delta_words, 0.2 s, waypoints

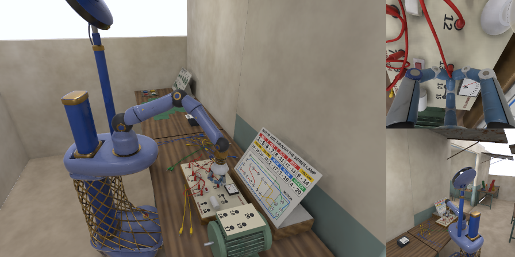R 143 833 898, 0 100 0, 100 0 -6, 2, tips 0 -10 132, 9 6 132, -5 3 131. Base. Camera 909, 0 48 88, 100 -1 0

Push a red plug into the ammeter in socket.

R up 2 tipleft 1 open 17t500490501i508503500m488507502 B500500500
